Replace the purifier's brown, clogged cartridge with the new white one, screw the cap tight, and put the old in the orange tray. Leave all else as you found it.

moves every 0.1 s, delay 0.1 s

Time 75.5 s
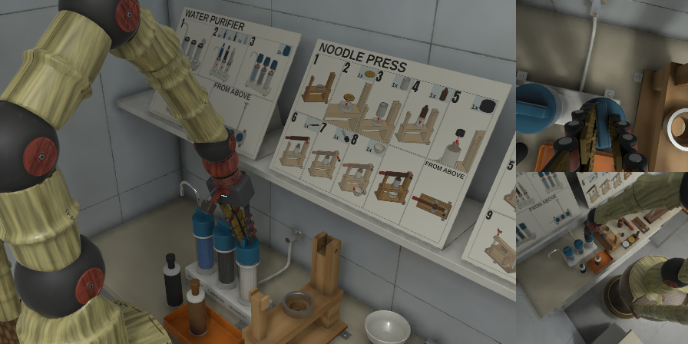C529 R490687514521596520579496439013e442541441

R499498499513556512500
R499498499513556512500
R499498499512556512500
R499498499512556512500
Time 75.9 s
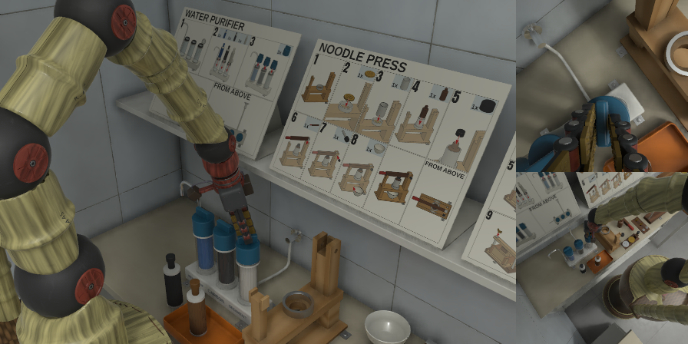C529 R489687514521596520500520402014e440544438

R499498499513556511497
R499498499513554511500
R499498499511545509500
R500497499508534507517
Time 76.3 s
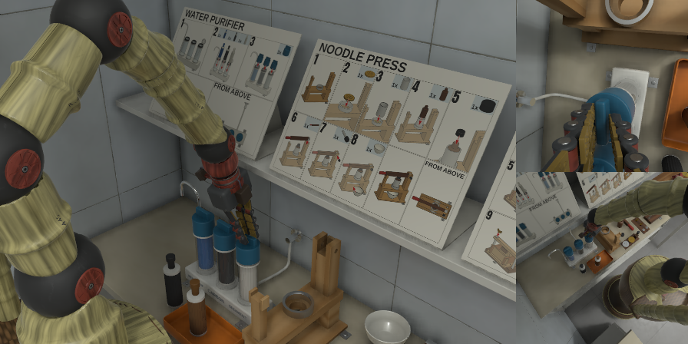C529 R489688514521596520431529433015e439546436

R499497498504519504500
R499496498502507502500
hold
hold
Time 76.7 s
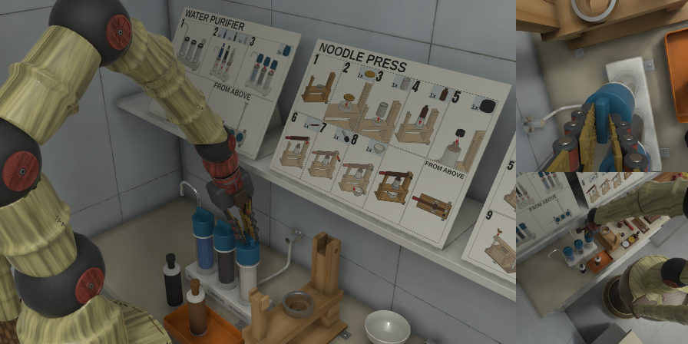C529 R489687514521596520420529447015e439546436

hold
hold
hold
hold
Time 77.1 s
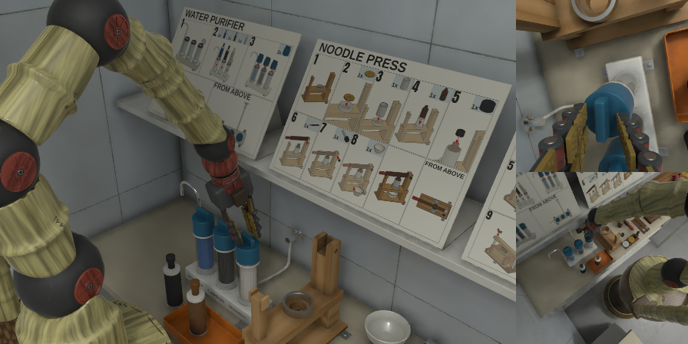C529 R489687514521596520420529447032e439546436

hold
hold
R497489496499495499500
R496481494497488497500
R497483496494471494500e495494493
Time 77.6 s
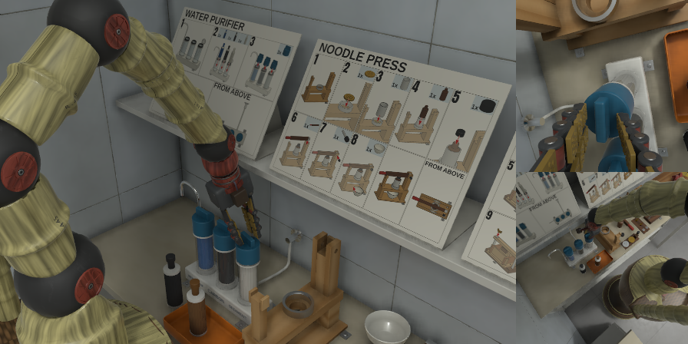C529 R489686514521596520422529445032e439545435

R498494497490455491500
R500499499488446489500
R501499500488444488500
R500499499488444488500
